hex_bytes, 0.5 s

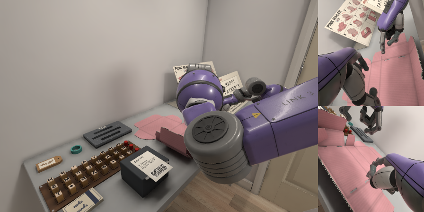R 275 371 705, -18 98 3, -95 -18 26, 0, tips 33 78 94, 29 110 122, 5 40 64, -10 38 59. L 135 308 620, -12 99 2, -20 0 -98, 29, tips 16 -16 107, 16 -78 107, 7 -44 74, -10 -41 66. Base. Camera 449, 0 39 92, 100 -1 0

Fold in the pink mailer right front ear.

7E568F79F8C5768A5FFE6800800800800800800800800800800800800800800800800800800B23800800800800800800800800800800800800800800800
